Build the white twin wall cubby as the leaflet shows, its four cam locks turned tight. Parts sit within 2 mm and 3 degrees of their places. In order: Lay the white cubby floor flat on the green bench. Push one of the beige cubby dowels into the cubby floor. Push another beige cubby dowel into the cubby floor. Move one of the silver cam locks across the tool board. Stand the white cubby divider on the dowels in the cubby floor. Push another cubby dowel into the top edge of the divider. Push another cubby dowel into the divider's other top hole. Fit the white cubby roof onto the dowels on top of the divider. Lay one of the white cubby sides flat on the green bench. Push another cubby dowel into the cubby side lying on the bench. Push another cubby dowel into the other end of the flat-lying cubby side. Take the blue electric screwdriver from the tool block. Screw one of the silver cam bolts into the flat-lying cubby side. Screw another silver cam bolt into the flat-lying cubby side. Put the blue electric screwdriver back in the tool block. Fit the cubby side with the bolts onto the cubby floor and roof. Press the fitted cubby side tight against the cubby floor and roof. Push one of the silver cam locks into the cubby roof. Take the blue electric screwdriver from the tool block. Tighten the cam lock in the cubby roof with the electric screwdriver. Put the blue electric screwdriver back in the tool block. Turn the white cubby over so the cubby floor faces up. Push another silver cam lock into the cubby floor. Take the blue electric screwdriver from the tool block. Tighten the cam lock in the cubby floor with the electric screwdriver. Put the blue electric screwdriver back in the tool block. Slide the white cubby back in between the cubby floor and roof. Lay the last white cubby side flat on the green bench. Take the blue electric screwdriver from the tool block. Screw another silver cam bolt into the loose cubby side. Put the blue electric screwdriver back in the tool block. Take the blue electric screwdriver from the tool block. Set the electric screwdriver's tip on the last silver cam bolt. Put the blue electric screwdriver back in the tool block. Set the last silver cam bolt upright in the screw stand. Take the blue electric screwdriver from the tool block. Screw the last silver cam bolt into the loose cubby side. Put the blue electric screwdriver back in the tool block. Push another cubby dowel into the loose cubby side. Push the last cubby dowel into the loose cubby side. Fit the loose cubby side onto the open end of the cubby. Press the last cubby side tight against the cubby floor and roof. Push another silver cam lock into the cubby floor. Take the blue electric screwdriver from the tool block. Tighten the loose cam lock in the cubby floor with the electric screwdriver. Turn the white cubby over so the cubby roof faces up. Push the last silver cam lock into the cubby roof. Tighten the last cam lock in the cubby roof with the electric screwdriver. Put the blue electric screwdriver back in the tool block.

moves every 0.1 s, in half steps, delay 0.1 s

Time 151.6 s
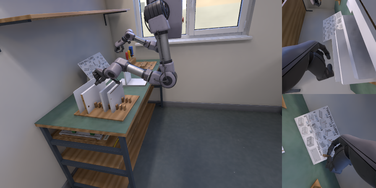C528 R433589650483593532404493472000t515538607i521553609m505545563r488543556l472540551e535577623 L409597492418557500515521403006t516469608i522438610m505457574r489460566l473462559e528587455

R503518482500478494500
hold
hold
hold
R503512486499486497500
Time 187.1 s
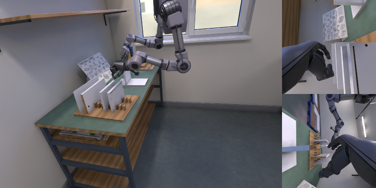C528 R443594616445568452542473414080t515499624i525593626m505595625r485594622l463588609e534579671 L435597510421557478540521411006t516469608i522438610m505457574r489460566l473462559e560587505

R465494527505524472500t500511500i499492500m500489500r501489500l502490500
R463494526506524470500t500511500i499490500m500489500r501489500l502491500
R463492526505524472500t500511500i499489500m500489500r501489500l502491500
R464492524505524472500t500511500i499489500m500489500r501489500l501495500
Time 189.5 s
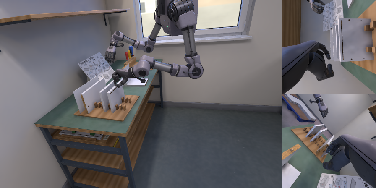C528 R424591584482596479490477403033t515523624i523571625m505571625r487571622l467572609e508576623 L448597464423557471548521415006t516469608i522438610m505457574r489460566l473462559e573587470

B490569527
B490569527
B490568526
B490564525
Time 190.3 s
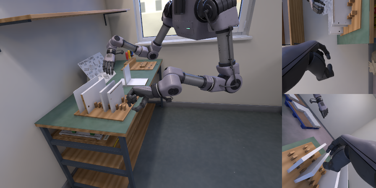C528 R436591511485596476505477403033t515523624i523571625m505571625r487571622l467572609e513576563 L477597395428557460560521423006t516469608i522438610m505457574r489460566l473462559e600587421

B496533513
B497524510
B498514506
hold
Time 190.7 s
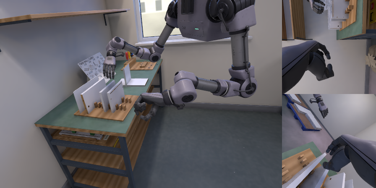C528 R440591496486596476508477403033t515523624i523571625m505571625r487571622l467572609e515576550 L485597382430557458562521425006t516469608i522438610m505457574r489460566l473462559e607587411

R498500504
hold
hold
hold
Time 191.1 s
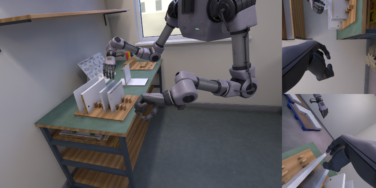C528 R440591497486596476508477403033t515523624i523571625m505571625r487571622l467572609e515576550 L485597382430557458563521425006t516469608i522438610m505457574r489460566l473462559e606587411

R488504504501514498500
R477506508500530496500
R473508508500536494500
R473510508500536494500
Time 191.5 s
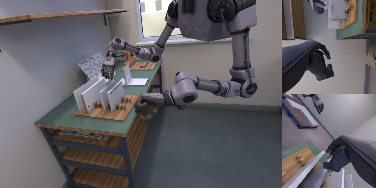C528 R436592498485596478490477403033t515523624i523571625m505571625r487571622l467572609e517577550 L485597382430557458563521425006t516469608i522438610m505457574r489460566l473462559e606587411

R471510507500536494500
R473508508500536494500
R472508510500536494500
R473508508502536494500
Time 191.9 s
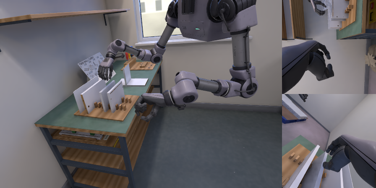C528 R430594500485597483464478409033t515523624i523571625m505571625r487571622l467572609e518578547 L485597382430557458563521425006t516469608i522438610m505457574r489460566l473462559e606587411

R473508508502536494500
R471508507500536494500
R471510507500536494500
R470508509502536494500
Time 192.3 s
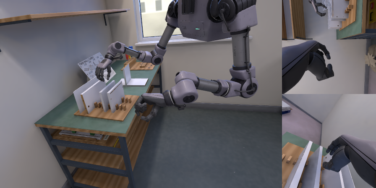C528 R423596502486598487440481422033t515523624i523571625m505571625r487571622l467572609e518580541 L485597382430557458563521425006t516469608i522438610m505457574r489460566l473462559e606587411

R473508508502536496500
R473508508502536496500
R473510508502536494500
R471508507500536494500
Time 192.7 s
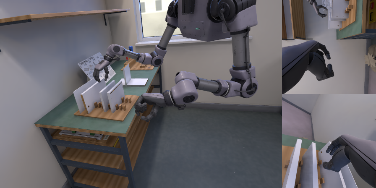C528 R417598504487599492421485441033t515523624i523571625m505571625r487571622l467572609e517580534 L485597382430557458563521425006t516469608i522438610m505457574r489460566l473462559e606587411

R471508507500534494500
R470508509502534494500
R471508507502536494500
R471508507502536494500
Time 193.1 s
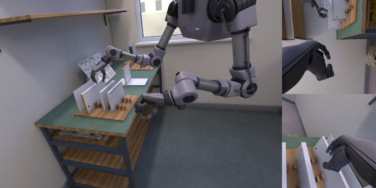C528 R411600506490599495407489464033t515523624i523571625m505571625r487571622l467572609e514579527 L485597382430557458563521425006t516469608i522438610m505457574r489460566l473462559e606587411

R473510508500536494500
R470508509500536494500
R470508509502536494500
R470508509502536494500
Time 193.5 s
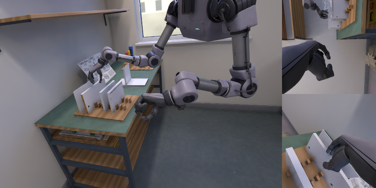C528 R405602508494600498401494490033t515523624i523571625m505571625r487571622l467572609e509576520 L485597382430557458563521425006t516469608i522438610m505457574r489460566l473462559e606587411

R471508507500536494500
R473508508500534494500
R475508509502532494500
R477508508502528496500
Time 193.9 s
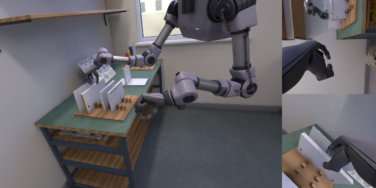C528 R399604510499600499401499516033t515523624i523571625m505571625r487571622l467572609e503571515 L485597382430557458563521425006t516469608i522438610m505457574r489460566l473462559e606587411

R485504505501520498500
R492502503501510498500
hold
R497500501500502500500
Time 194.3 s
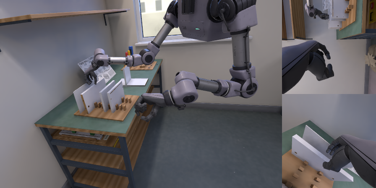C528 R397604510500600500403500525033t515523624i523571625m505571625r487571622l467572609e500569514 L485597382430557458563521425006t516469608i522438610m505457574r489460566l473462559e606587411

R500500500
hold
hold
hold
hold
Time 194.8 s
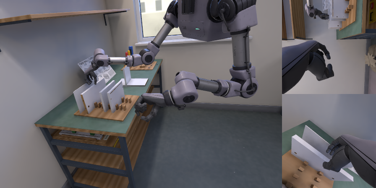C528 R397604510500600500403500526033t515523624i523571625m505571625r487571622l467572609e501569514 L485597382430557458563521425006t516469608i522438610m505457574r489460566l473462559e606587411

hold
R499530502
R501558503502498501500
R503564503
R500554500500500500500
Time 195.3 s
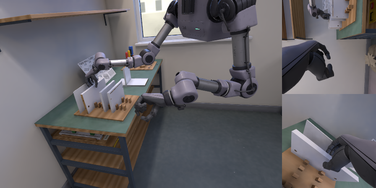C528 R397614511500600500403500525033t515523624i523571625m505571625r487571622l467572609e502570514 L485597382430557458563521425006t516469608i522438610m505457574r489460566l473462559e606587411

R497552501
R500546500
R502530501
R500510500
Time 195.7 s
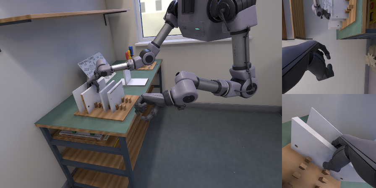C528 R397623511500600500403500525033t515523624i523571625m505571625r487571622l467572609e501569514 L485597382430557458563521425006t516469608i522438610m505457574r489460566l473462559e606587411

hold
hold
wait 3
R499500502
hold
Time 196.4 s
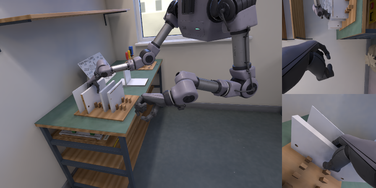C528 R397623511500600500403500525033t515523624i523571625m505571625r487571622l467572609e501569514 L485597382430557458563521425006t516469608i522438610m505457574r489460566l473462559e606587411

hold
hold
Rt500504500i500496500m500497500r500497500l501497500
Rt500505500i499495500m500495500r500495500l501495500
Rt500505500i499495500
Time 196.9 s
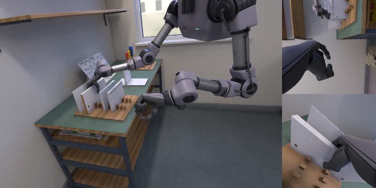C528 R397623511500600500403500525027t515526624i522568626m505568625r487569622l467570609e501569514 L485597382430557458563521425006t516469608i522438610m505457574r489460566l473462559e606587411

Rt500505500i499494500m500495500r500495500l501495500
Rt500504500i499494500m500495500r500495500l501495500
Rt500504500i499494500m500495500r500495500l501495500
Rt500504500i499494500m500495500r500495500l501495500
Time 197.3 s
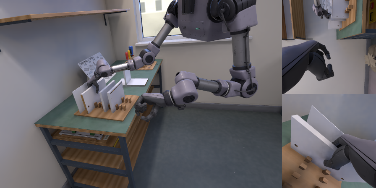C528 R397623511500600500403500525016t515531624i522561626m505562625r488563622l468563609e501569514 L485597382430557458563521425006t516469608i522438610m505457574r489460566l473462559e606587411

Rt500504500i500499500m500495500r500495500l501495500
Rt500499500m500495500r500495500l501495500
Rt500502500i500496499m500499500r500494500l501494500
Rt502517494i499488496m500497498r501494500l501495500
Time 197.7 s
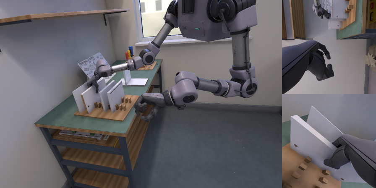C528 R397623511500600500403500525014t515531625i522561626m505559626r488558622l470557610e501569514 L485597382430557458563521425006t516469608i522438610m505457574r489460566l473462559e606587411

Rt504532487i498481493m500493496r500496498
Rt505540479i498477490m500490495r501493497l500497499
Rm500490495l500496499
Ri498476490r500494497l500496499
Rt505538480m500490495l500497499
Ri498476489l500496499
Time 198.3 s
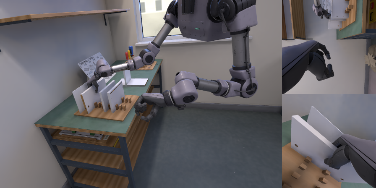C528 R397623511500600500403500525010t515534624i521559626m505558625r488557622l470555610e501569514 L485597382430557458563521425006t516469608i522438610m505457574r489460566l473462559e606587411

Rl500496499
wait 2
R503490499
R503478499
R498460499
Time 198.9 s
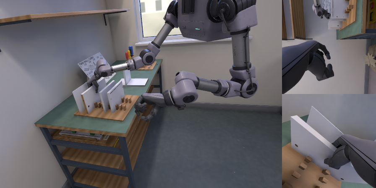C528 R397622511500600500403500525010t515534624i521558626m505558625r488557621l470554609e502570514 L485597382430557458563521425006t516469608i522438610m505457574r489460566l473462559e606588411

R496448498
R498444499
R500444500
R497458501
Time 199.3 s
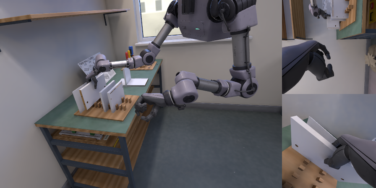C528 R397611511500600500403500525010t515534624i521559626m505558625r488556621l470554609e502570514 L485597382430557458563521425006t516469608i522438610m505457574r489460566l473462559e606587411

R497474501
Rm500491496r500496498l499498499
Rl499498499
Rl499498500
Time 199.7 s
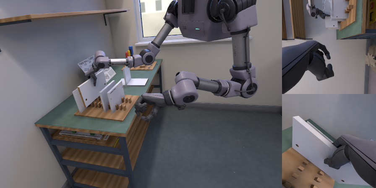C528 R397608511500600500403500525010t515534624i521559626m505558625r488556621l471554609e501569514 L485597382430557458563521425006t516469608i522438610m505457574r489460566l473462559e606587411

Rl499499500
Rl499499500
Rl499497499
Rl499497499
Rl499497499
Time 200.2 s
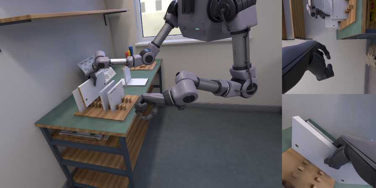C528 R397608511500600500403500525010t515534624i521559626m505558625r488556621l470554609e501569514 L485597382430557458563521425006t516469608i522438610m505457574r489460566l473462559e606587411

R497488501l499498499
R498452504502498501500l499499500
R499412508503496503500l498499500
R500394522508492508500r500496499l498499500
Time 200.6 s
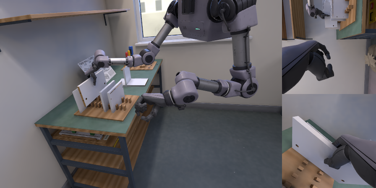C528 R397602511499600501403499524010t515534624i521559626m505558625r488556621l470554609e500568514 L485597382430557458563521425006t516469608i522438610m505457574r489460566l473462559e606587411

R502396538511488511500l499498499
R506402548514484514500l499497499
R506404552515482517500r500495498l498498499
R506404554515480517500l498499500
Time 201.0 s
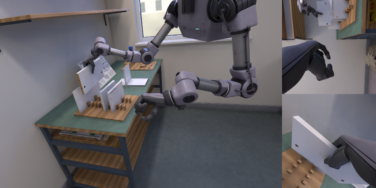C528 R398581520490599508402488514010t515534624i521559626m505558625r488556621l470554609e500569521 L485597382430557458562521425006t516469608i522438610m505457574r489460566l473462559e606587411

R503404555515480517500l498499500
R503404555517480518500l498499500
R505404556517480518500l498498499
R506404554517480518500l498498499
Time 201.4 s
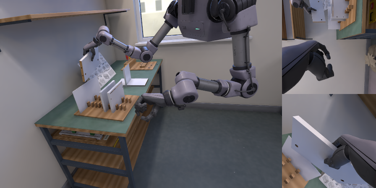C528 R398560532475595517403475497009t515534624i521559626m505558625r488556621l470555609e498567534 L485597382430557458562521425006t516469608i522438610m505457574r489460566l473462559e607587411

R506406554515480517500l498499500
R505404556515480517500l498500500
R504410554515482517500l498500500
R502444531509488510500l498498500
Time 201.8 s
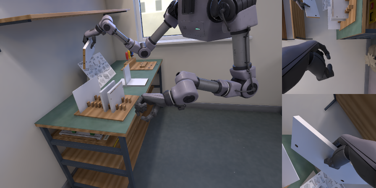C528 R398540544460589523409464480009t515534624i521559626m505558625r488556621l470556609e496561550 L485597382430557458562521425006t516469608i522438610m505457574r489460566l473462559e607587411

R502478512l498499500
Rl498499500
Rl498498499
R498498499501502503500l498498499 B499499500
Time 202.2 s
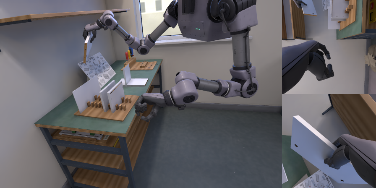C528 R399536547457587523411462476009t515534624i521559626m505558625r488556621l470556609e496560553 L485597382430557458563521425006t516469608i522438610m505457574r489460566l473462559e606587411

Rl498499500 B496495500
Rl498500500 B489488499
Rl498500500 B480479499
R502496505l498499500 B471471499
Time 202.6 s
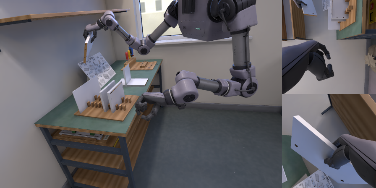C528 R400536550456587524411461476009t515534624i521559626m505558625r488557622l470556609e499560558 L486597386430557458562521425006t516469608i522438610m505457574r489460566l473462559e609587417

Rl498499500 B464464499
Rl498499500 B460459498
Rl498499500 B456455498
Rl498499500 B455454498
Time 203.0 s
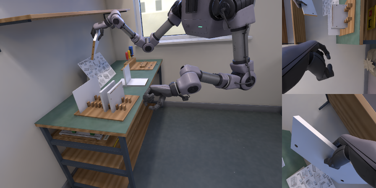C528 R411536571456587524411461477009t515534624i521559626m505558625r488557622l470556609e511560580 L497597406429557458562521425006t516469608i522438610m505457574r489460566l473462559e620587438

Rl498499500 B453453498
Rl498499500 B456455498
Rl498499500 B460459498
Rl498499500 B464463498
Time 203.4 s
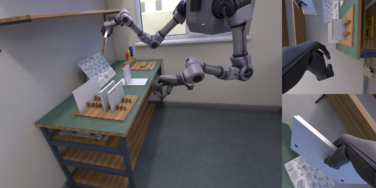C528 R425536597457587524411462477009t515534624i521559626m505558625r488557622l470556609e524560605 L509597432429557459562521424006t516469608i522438610m505457574r489460566l473462559e632587462

Rl498498500 B470470499
Rl498498500 B477477499
Rl498498500 B485485499
Rl498498499 B493493500
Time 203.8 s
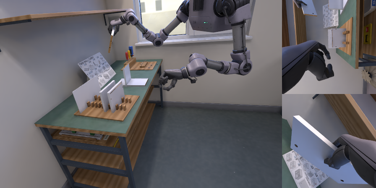C528 R433536613457587524410461478009t515534624i521559626m505558625r488557622l470555609e532560618 L517597447429557459561521424006t516469608i522438610m505457574r489460566l473462559e639588475

Rl498498499
Rr500494498l498498500
Rl498500500
Rl498500500
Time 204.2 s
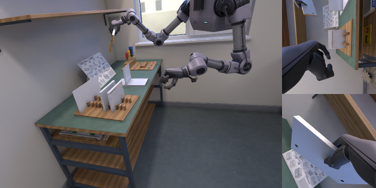C528 R434536614456587524411461478009t515534624i521559626m505558625r488556622l470555609e532560618 L518597448429557459561521424006t516469608i522438610m505457574r489460566l473462559e640587475

Rl498498500
Rl498499500
Rl498499500
Rl498498499
Rl498498500
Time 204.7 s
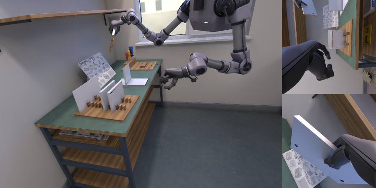C528 R434536614457587524410461478009t515534624i521559626m505558625r488556622l470556609e532560618 L518597448429557459561521424006t516469608i522438610m505457574r489460566l473462559e640587475

R500498500t504538480l498499500
R504506500490508494500r500494497l498500500
R509514499479514487500l498498500
R509518499474518485500l498498500
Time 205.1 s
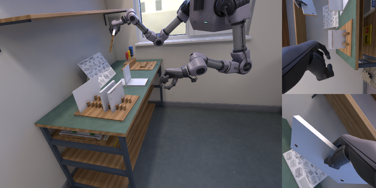C528 R435537614460589521408463483009t515534624i521559626m505558625r488556622l470556609e531560618 L518597448429557459561521424006t516469608i522438610m505457574r489460566l473462559e640587475

R510520502473520482500l498499500
R511520500473520482500l498498499
R511520500473518482500l498498499
R510520502472518484500l498499500
